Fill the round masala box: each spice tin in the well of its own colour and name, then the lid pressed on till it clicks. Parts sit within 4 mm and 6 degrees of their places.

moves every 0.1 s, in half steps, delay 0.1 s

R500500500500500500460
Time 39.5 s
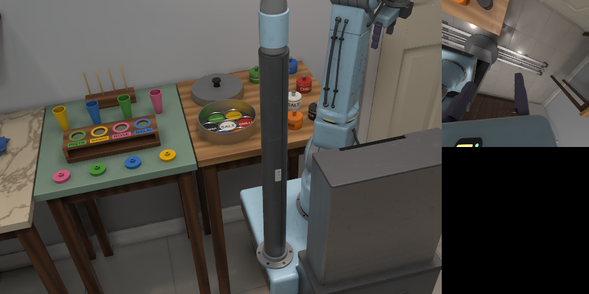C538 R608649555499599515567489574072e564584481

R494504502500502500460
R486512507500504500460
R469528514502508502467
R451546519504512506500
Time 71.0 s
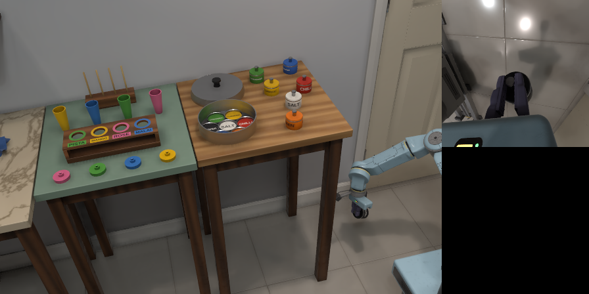C538 R619883601489597477454516588014e693791599

R486446473484506533500
R483444479486508533500
R481440485490510533500e565524494
R483438491492514534500
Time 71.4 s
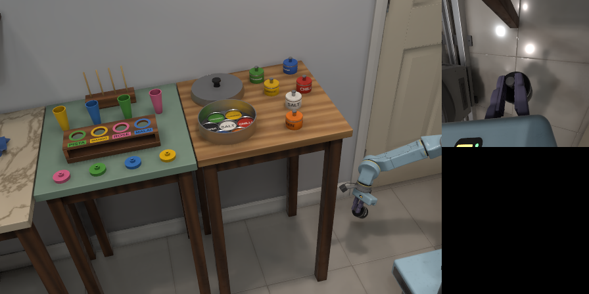C538 R617873595468589468454515587014e708794598

R484438495492516534500
R486436497492516534500
R486434499494516534500
R490432499494518532500e553526487
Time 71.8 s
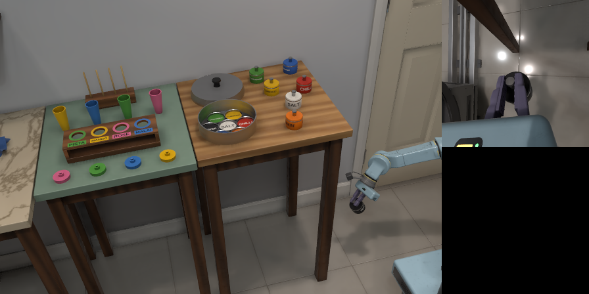C538 R613859593444576467460510591014e721799596

R492430501492518532500
R492432503490518531500
R494432504490518531500
R494432506490518529500
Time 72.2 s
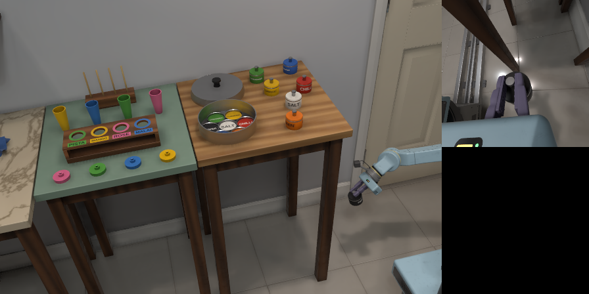C538 R611842593421556473472507596014e731804594

R494438508490514527500e525528492
R494454508495510522500e516528495
R496472506497508516500e510520497
R498486504e506510498
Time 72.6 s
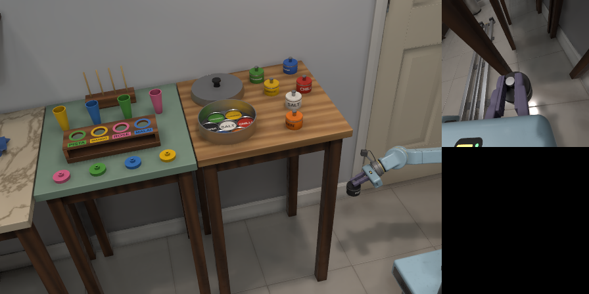C538 R610830595410538479481509598014e736808592

Re500504500
hold
hold
hold
R500496500
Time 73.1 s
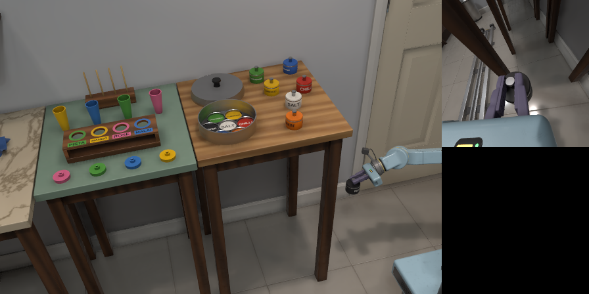C538 R609827595408534481483508598014e737810592

R500490500e500492500
R500484500e500484500
R500478500e500478500
R500472500e500472500
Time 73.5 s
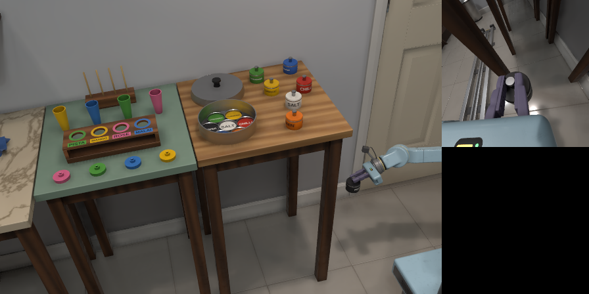C538 R609824595408534481483508598014e737808592

R500466500e500466500
R500460500e500460500
R500454500e500456500
R500452500e500454500
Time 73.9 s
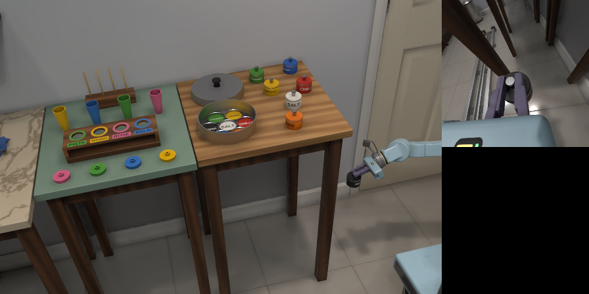C538 R609816595408534481483508598014e737800592

R500452500e500454500
R500456500e500456500
R500460500e502458500
R500458500e502458500
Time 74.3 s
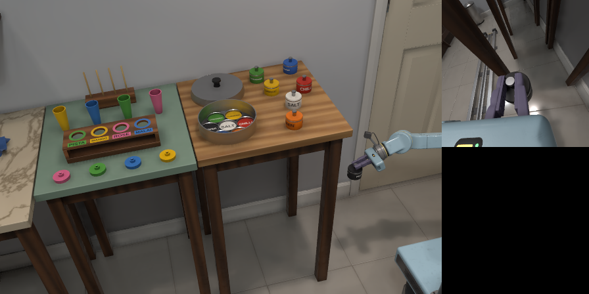C538 R609807595408534481483508598014e737790592

R500452500e502454500
R500454500e502454500
R500456500e502456500
R500458500e502456500
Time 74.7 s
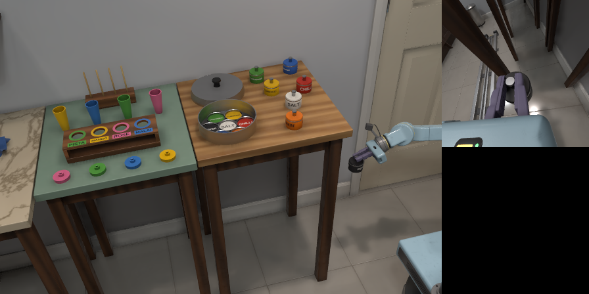C538 R609796595408534481483508598014e737780592

R500456500e502456500
R500454500e502456500
R500454500e500454500
R500454500e500454500
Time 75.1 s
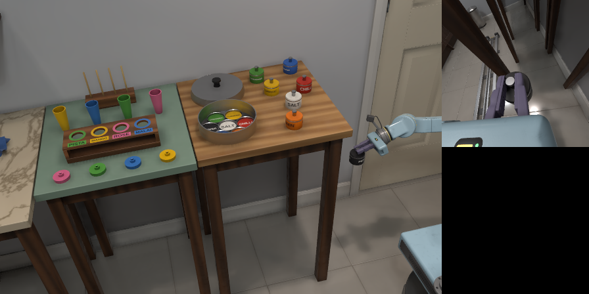C538 R609786595408534481483508598014e737770592

R500456500e502456500
R500458500e502458500
R500454500e502454500
R500452500e500454500
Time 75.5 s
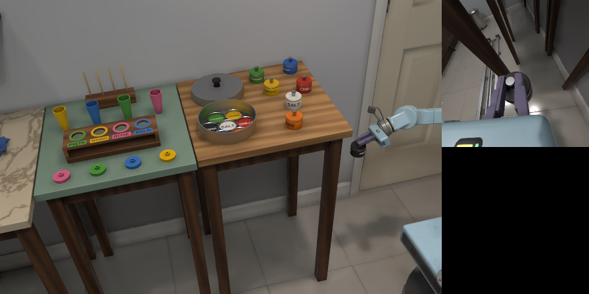C538 R609778595408534481483508598014e737761592

R500456500e500456500
R500458500e502458500
R500454500e502456500
R500454500e502456500
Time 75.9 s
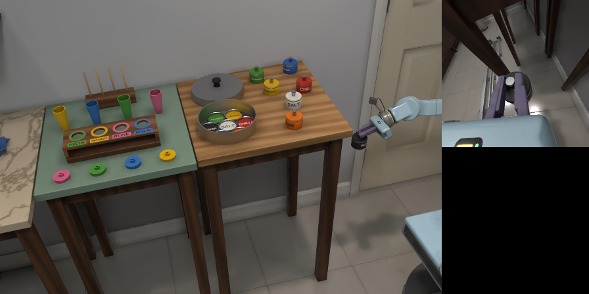C538 R609766595408534481483508598014e737751592

R500454500e500454500
R500456500e500456500
R500456500e502456500
R500458500e502458500
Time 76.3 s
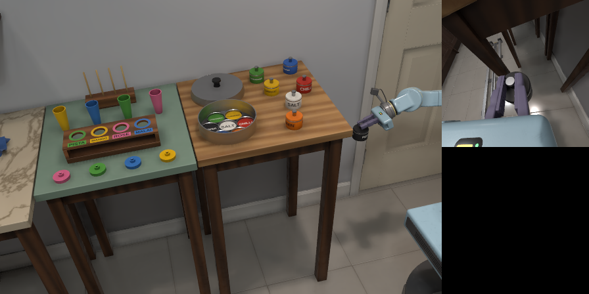C538 R609757595408534481483508598014e737741592

R500456500e502454500
R500456500e502456500
R500454500e502456500
R500454500e502454500
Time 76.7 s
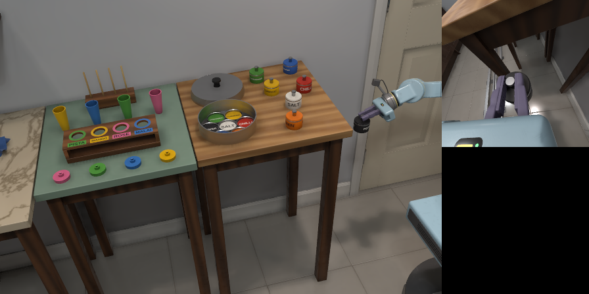C538 R609748595408534481483508598014e737731592

R500456500e500456500
R500456500e500458500
R500458500e500458500
R500460500e502458500
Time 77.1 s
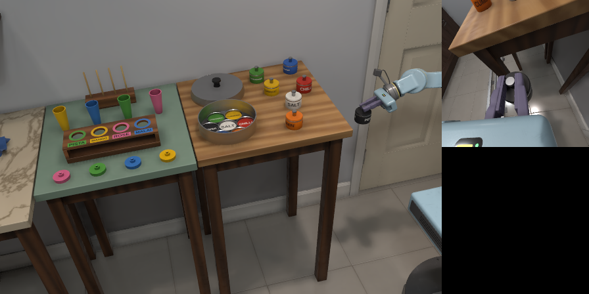C538 R609738595408534481483508598014e737721592

R500462500e502460500
R500466500e502464500
R500472500e502472500
R500480500e500482500
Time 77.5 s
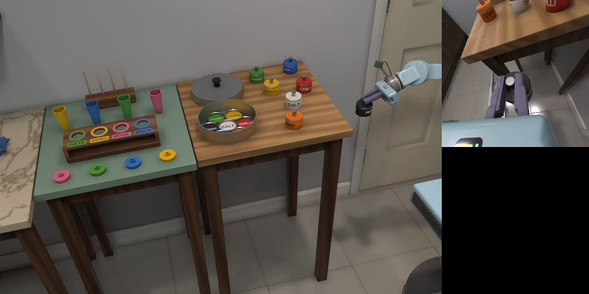C538 R609730595408534481483508598014e737713592

R500486500e500490500
Re498490500
hold
hold
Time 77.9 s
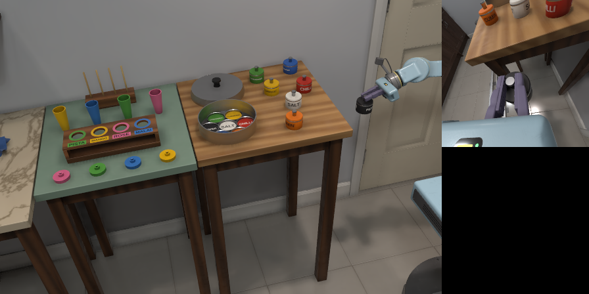C538 R609727595408534481483508598014e737710592

hold
R500496500
R500488500e500490500
R500476500e502478500
R500462500e502464500
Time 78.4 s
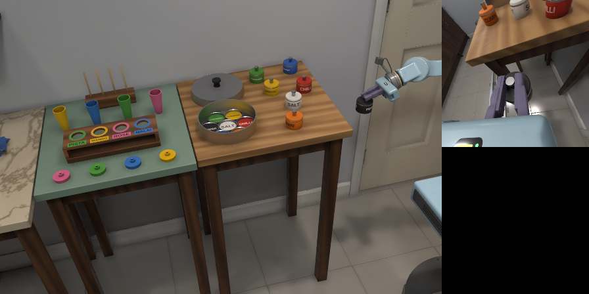C538 R609726595408534481483508598014e737709592

R500452500e502454500
R500444500e502446500
R500444500e502446500
R500454500e502454500
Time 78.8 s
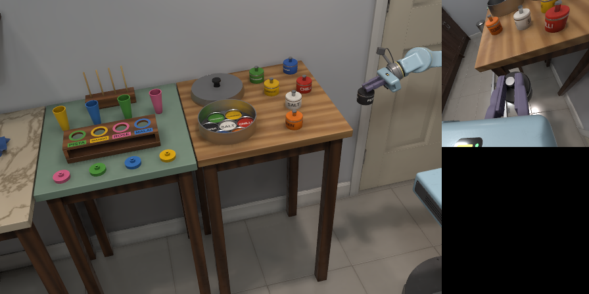C538 R609716595408534481483508598014e737699592

R500456500e502456500
R500452498e502454500
R500454500e502454500
R500456500e502456500
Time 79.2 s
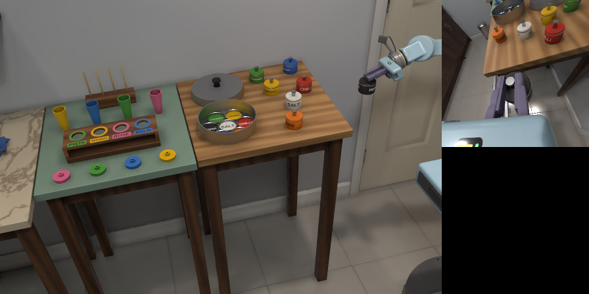C538 R609706595408534481483508598014e737689592

R500462500e502460500
R500472500e502470500
R500488500e500484500
hold
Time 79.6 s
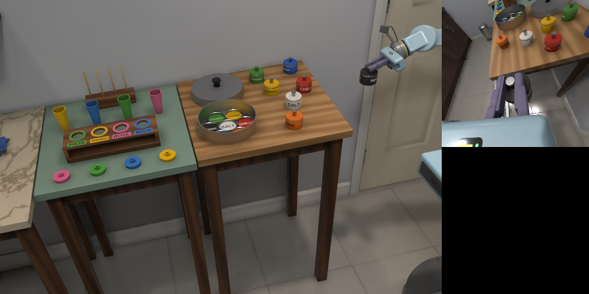C538 R609698595408534481483508598014e737680592

hold
hold
hold
hold
B500504500
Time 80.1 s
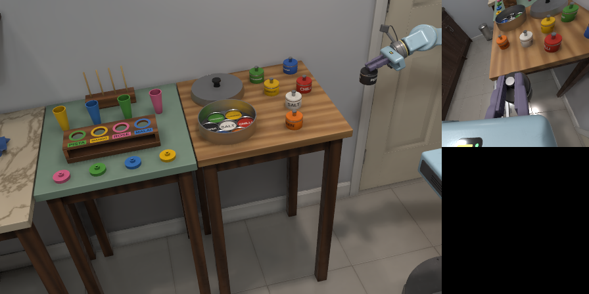C538 R609697595408534481483508598014e737679592

B500510500
B500518500
B500525500
B500532500
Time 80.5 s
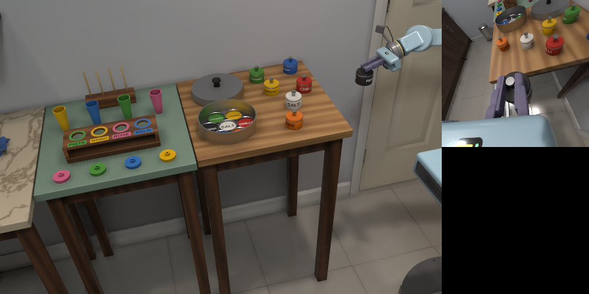C538 R604697594408534481483508598014e733679591

B500538500
B500544500
B499549500
B499555500
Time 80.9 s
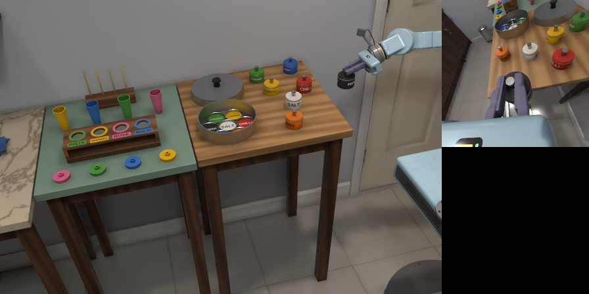C538 R590697591408534481483508598014e717679588

B501559500
B501562500
B499565500
B499567500
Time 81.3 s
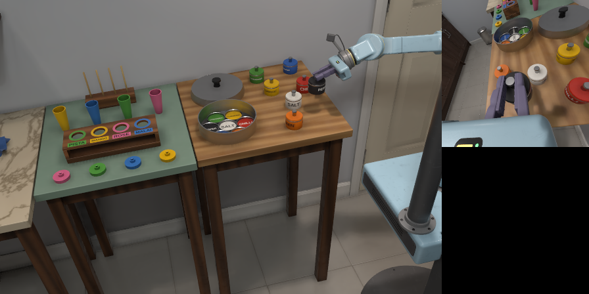C538 R561697585408534481483508598014e692679582

B500570500
B500569501
B500569501
B500568500
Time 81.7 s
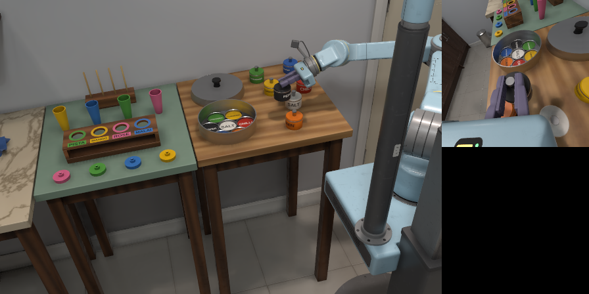C538 R531697578408534481482508598014e663679576

B500565500
B500562500
B500559500
B500554500
